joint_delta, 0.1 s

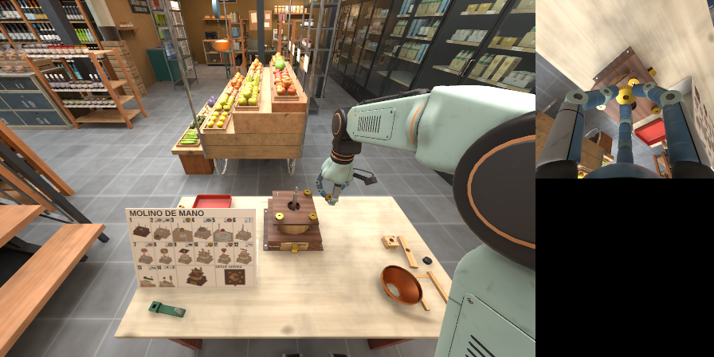R joints -1 11 93 -1 67 -110, 464 3 283, -1 -2 -100, -36 93 -1, 21, tips 0 -18 145, 18 10 146, -15 10 145. Torso joints 222. Base. Head 0 41. Camera 59 210 717, 75 0 -66, 0 -100 0

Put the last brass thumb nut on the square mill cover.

R462531427494539368486t500523487i467481474m531485477
